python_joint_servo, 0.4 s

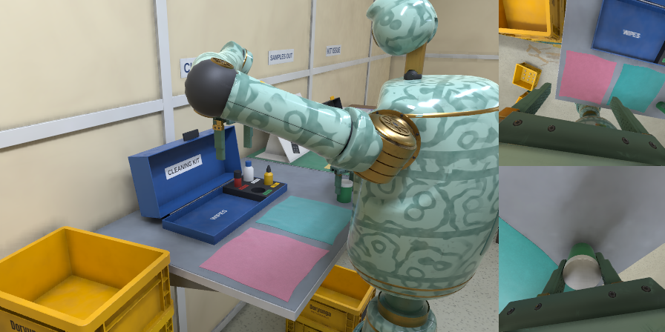R joints 101 84 -127 132 -134 79 -121, 293 -361 44, 0 0 -100, -49 -87 0, 51. L joints 122 41 -99 110 -104 112 -148, 413 166 311, 0 0 -100, 0 -100 0, 110. Torso joints 386. Base. Camera -111 943 587, 50 -80 -32, -85 -53 0
right.servo_j([1.759, 1.459, -2.208, 2.295, -2.333, 1.387, -2.115])
right.gripper.move(0.051)
left.servo_j([2.129, 0.707, -1.720, 1.916, -1.820, 1.958, -2.591])
left.gripper.move(0.110)
torso.move(0.386)
base.move(0.000, 0.000, 0.000)

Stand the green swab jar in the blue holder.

right.servo_j([1.768, 1.443, -2.196, 2.290, -2.317, 1.403, -2.117])
right.gripper.move(0.041)
left.servo_j([2.129, 0.707, -1.721, 1.915, -1.820, 1.958, -2.592])
